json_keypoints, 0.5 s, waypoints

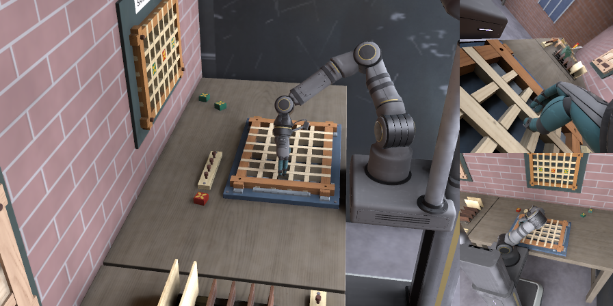R 399 18 31, 1 0 -100, -1 100 0, 21, tips 12 22 104, 17 56 106, 4 56 105. Base. Camera 285 1535 1072, 16 -83 -54, -98 -18 -2
{"arm": {"points": [398.7, 18.8, 150.6, 399.5, -2.2, 30.7, 399.3, 38.8, 30.5], "thumb": [12.4, 22.3, 104.4], "index": [17.1, 55.7, 105.5], "middle": [4.0, 56.1, 105.0]}, "base": [0.0, 0.0, 0.000]}

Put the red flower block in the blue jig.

{"arm": {"points": [434.3, 38.7, 175.0, 427.1, 7.2, 55.2, 442.6, 68.6, 54.9], "thumb": [12.4, 11.1, 104.4], "index": [17.5, 67.1, 105.5], "middle": [3.9, 67.3, 105.0]}, "base": [0.0, -0.1, 0.000]}
